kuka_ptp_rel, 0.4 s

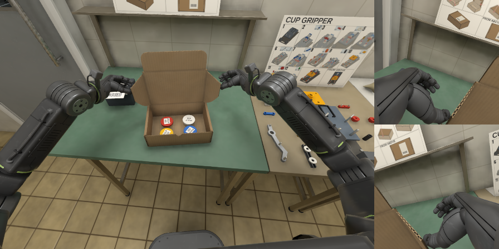R joints 36 46 -29 114 43 -54 88, 595 -160 1019, 34 77 -53, 91 -40 0, 43, tips 12 11 105, 18 67 106, 4 67 105, -10 68 102, -23 69 92. L joints 37 46 -30 113 44 -53 88, 593 157 1017, 32 -78 -54, -92 -39 1, 43, tips 12 -12 105, 17 -68 106, 4 -67 105, -10 -68 102, -23 -70 92. Torso joints 693. Base. Camera 131 -5 1358, 63 -5 -77, -7 -100 0

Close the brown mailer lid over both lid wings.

R: PTP_REL {A1 4.35, A2 -0.09, A3 -3.20, A4 -6.71, A5 19.40, A6 3.82, A7 -19.09}
L: PTP_REL {A1 5.53, A2 -1.38, A3 -3.45, A4 -9.38, A5 24.27, A6 2.37, A7 -25.34}
L: GRIP(44.7)
L: SET_thumb({thumb_x 0.0, thumb_y 0.9, thumb_z -0.1})
